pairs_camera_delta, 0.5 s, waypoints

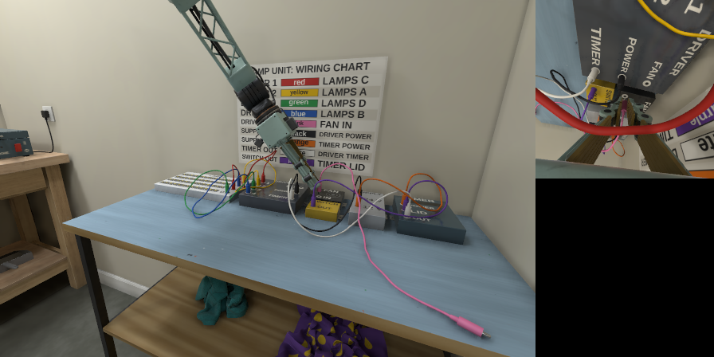R 145 9 790, 58 81 7, 27 -27 92, 12. Camera 1155, 0 -96 -29

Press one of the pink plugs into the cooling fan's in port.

position x=+0 y=+13 z=+3 grip=-12
